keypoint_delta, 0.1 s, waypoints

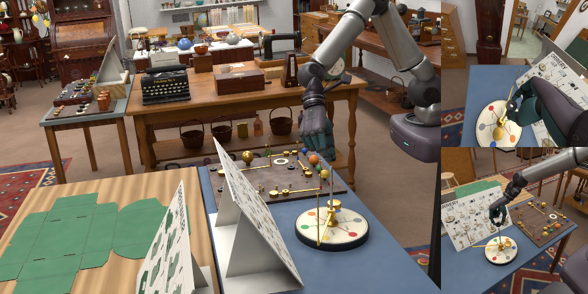R 254 495 1142, 31 94 -16, -46 1 -89, 11, tips 15 28 125, 15 66 125, 6 44 67, -10 41 60, -21 41 54. Base. Camera 736, -3 36 93, 100 9 0

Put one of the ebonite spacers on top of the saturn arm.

R501513501494501490504501510t500506499i500495499m500500500r500499501l501500500 B500500500
